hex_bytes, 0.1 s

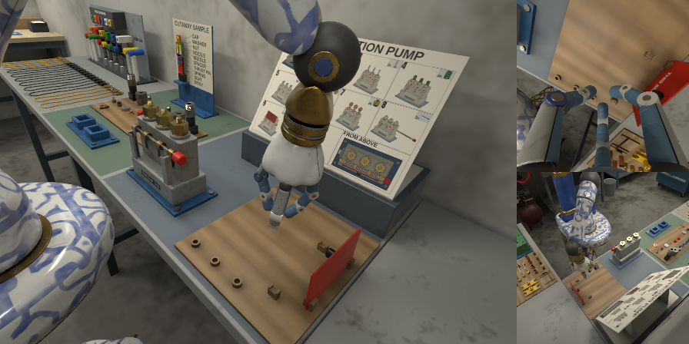R 53 310 365, -11 99 10, 70 15 -70, 23, tips 0 -20 146, 17 10 146, -17 10 146. Base. Camera 1237, 4 54 84, 100 -7 0

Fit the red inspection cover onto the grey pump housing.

83D9297F17977FC810D53800800800800800800800800800800800800
